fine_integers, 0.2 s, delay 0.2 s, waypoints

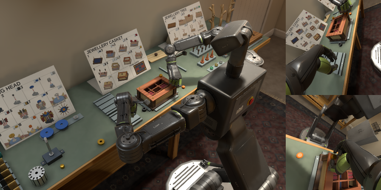R 414 -91 80, 6 10 -99, -95 32 -2, 13, tips 17 27 106, 18 67 108, 6 44 74, -10 40 66, -22 39 59. L 371 279 125, -1 -1 -100, -64 77 0, 13, tips 15 -33 124, 23 -61 125, 6 -61 126, -9 -40 66, -21 -39 59. Base. Camera -391 886 1125, 56 -50 -67, -67 -74 -1
41364,-9050,8047,-17695,24636,728,1302,1719,2703,10636,1776,6654,10785,625,4355,7428,-968,3983,6599,-2162,3944,5924,37075,27890,12491,10722,-29423,108,1344,1476,-3253,12399,2330,-6107,12519,599,-6086,12576,-941,-4027,6582,-2117,-3949,5917,0,0,0

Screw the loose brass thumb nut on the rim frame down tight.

41418,-9148,7927,-21180,21736,315,1303,1722,2710,10629,1777,6654,10780,626,4359,7442,-971,3976,6600,-2120,3953,5847,37067,27901,12431,10721,-29421,96,1412,1467,-3202,12418,2384,-6161,12573,596,-6071,12571,-942,-4028,6591,-2099,-3950,5924,-11,-25,-1
